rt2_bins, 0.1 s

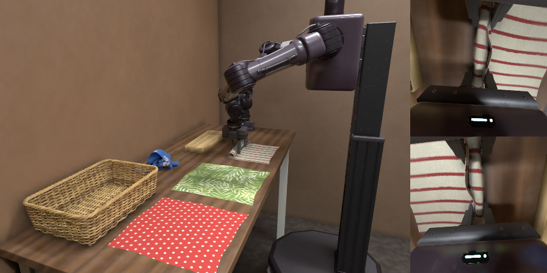R 429 -48 17, 0 14 -99, 100 0 0, 20. L 431 54 17, 0 -14 -99, -100 0 0, 23. Base. Camera 28 1334 489, 38 -88 -29, -92 -39 -3

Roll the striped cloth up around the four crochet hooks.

0 128 128 128 128 128 128 227 128 128 128 128 128 128 205 128 128 128
